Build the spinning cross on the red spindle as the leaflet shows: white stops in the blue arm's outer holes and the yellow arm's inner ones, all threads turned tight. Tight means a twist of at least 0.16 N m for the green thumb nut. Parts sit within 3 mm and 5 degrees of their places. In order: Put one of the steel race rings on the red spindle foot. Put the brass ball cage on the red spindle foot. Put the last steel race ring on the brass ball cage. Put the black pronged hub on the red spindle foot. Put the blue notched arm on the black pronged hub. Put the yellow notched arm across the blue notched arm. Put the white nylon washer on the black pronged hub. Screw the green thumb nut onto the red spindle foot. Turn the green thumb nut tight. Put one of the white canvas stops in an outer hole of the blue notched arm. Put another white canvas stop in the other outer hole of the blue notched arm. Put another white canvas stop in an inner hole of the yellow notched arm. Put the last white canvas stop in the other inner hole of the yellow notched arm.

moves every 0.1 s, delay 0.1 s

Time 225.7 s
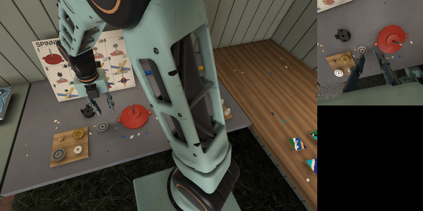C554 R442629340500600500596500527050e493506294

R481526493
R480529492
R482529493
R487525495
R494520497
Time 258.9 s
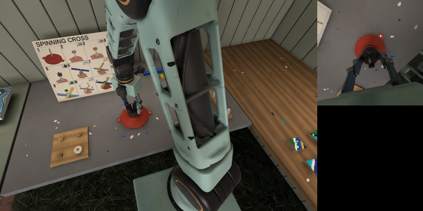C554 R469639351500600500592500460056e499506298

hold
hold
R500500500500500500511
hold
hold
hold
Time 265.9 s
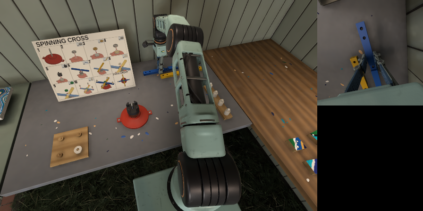C554 R501652436500600500471500596023e517560353

R499474484
R498475469
R497479458
R496482450
R492485448
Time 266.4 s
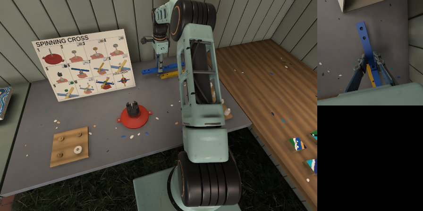C554 R500641422500600501471499596023e520535341

R487485449
R482486451
R478486453
R473486454
R471485457
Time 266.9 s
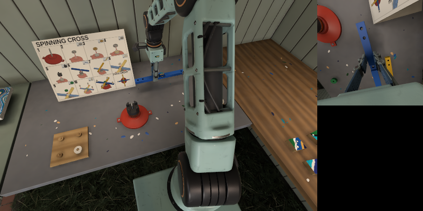C554 R492634395500600501471499596023e518516323

R470486458
R469486457
R469486457
R470486458
R470485457
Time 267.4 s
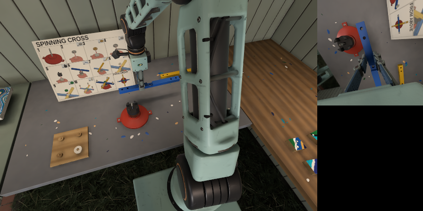C554 R475626372500600501471499596023e513507308

R471486458
R472487460499501500500
R474490464
R482499476
R491508487
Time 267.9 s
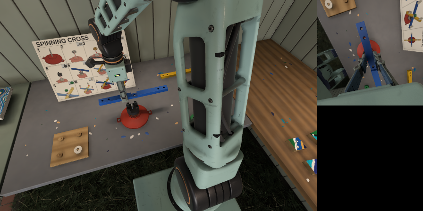C554 R460620350500600500472500596023e510503297

R497508496
R499502499
hold
hold
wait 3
R501506500
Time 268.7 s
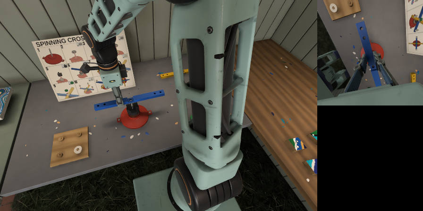C554 R459622348500600500472500596023e510503297

R501511500
R501513500
R501512499
R500512500
R500512500
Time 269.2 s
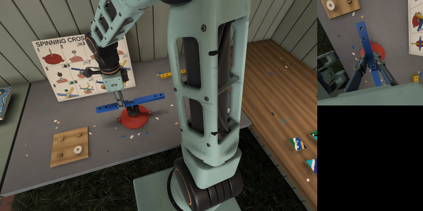C554 R459628348500600500472500596023e508504301

R500512499
R501511498
R501510498
R501509499
hold
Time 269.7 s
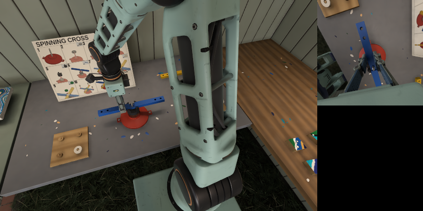C554 R459634348499600500472500596023e507506304

R501502499
hold
hold
R501500499500500500511
hold
R500500499
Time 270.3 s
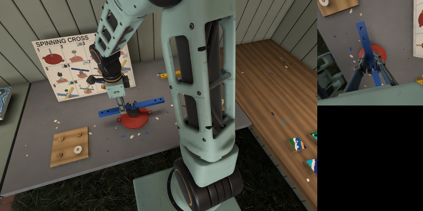C554 R460635348499600500472500596028e507506304

hold
hold
hold
R501487501
R502474504
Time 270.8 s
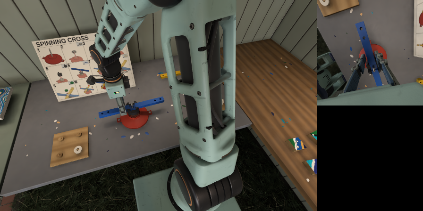C554 R460633348499600500472500596034e507505302

R509466511
R517467520499500499510
R525479530
R530496536500500500500
R533506540
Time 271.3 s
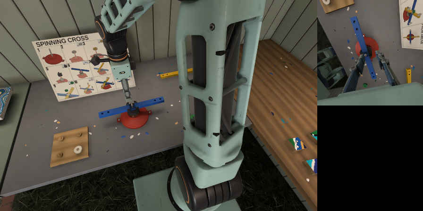C554 R470620360500600500472500596044e513504301

R534510540
R533512539
R532512539
R532512539
R533512539
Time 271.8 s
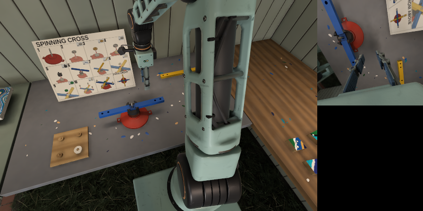C554 R488626382500600499472501596044e518510315

R533512539
R533512539
R532512538
R533512539
R532511539
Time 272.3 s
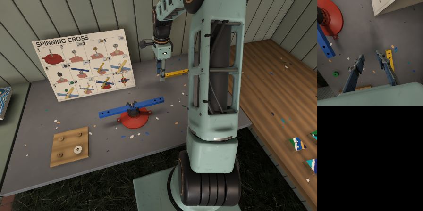C554 R506633403500600499472501596044e524521329

R533511540
R533512540
R532513538
R529513534
R525514530
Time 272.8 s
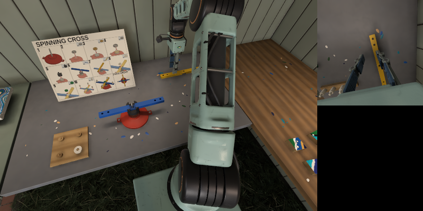C554 R523639424500600499472501596044e531539343

R516516519
R506516508
R501510502
hold
hold
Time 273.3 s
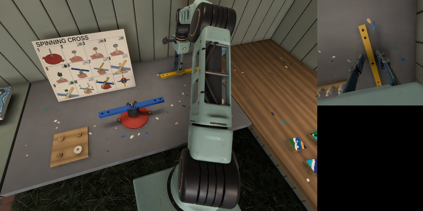C554 R528645429500600500472500596044e532546347

hold
hold
R501509500
R502518499
R501521499
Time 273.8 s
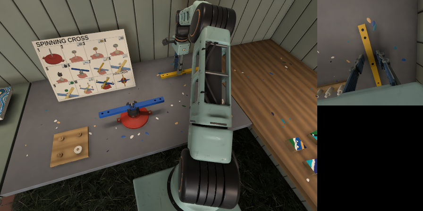C554 R528649429500600500472500596044e532548348

R500516500
R500509500
hold
hold
hold
R500500500500500500469
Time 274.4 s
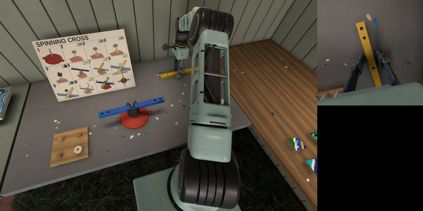C554 R528654429500600500472500596044e533550349

hold
hold
hold
hold
hold
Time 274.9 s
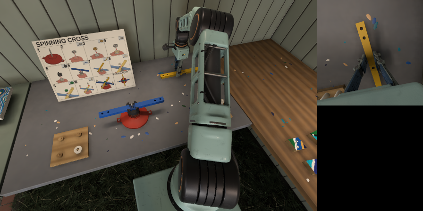C554 R528654429500600500472500596023e533550349

hold
hold
R500490500
R499479499
R496470496
R492469492500501500500
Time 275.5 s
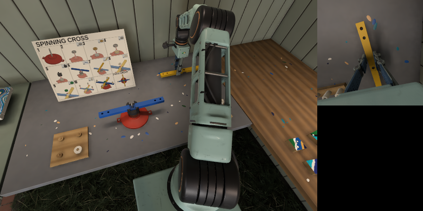C554 R528648429500600500472500596023e532545347

R488478487500508500500
R484487483499515500500
R480491478499518500500
R476490475499518500500e482475483
R474490472500518500500
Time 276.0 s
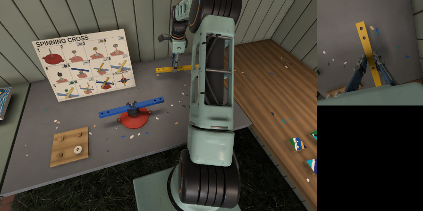C554 R519638420500600500494500600023e526532339

R474490472500518499500
R475490472499518499500
R475490473499518500500
R474490473499518500500
R474490472499518500500
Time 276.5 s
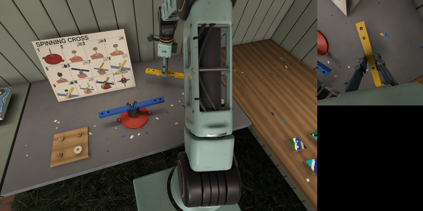C554 R505633404500600501528499596023e517520328

R475490472499518500500
R475490472499518500500
R474490472499518500500
R474490472499518500500
R475490473500518500500
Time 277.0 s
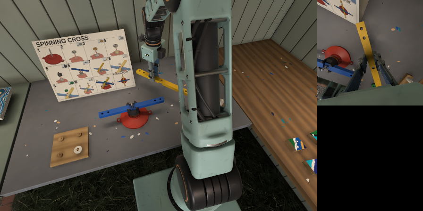C554 R491628389500600500560500580023e511512316

R475490473500518500500
R474490471499519500500
R475490472499519500500
R475490473499518500500
R475491473499518500500
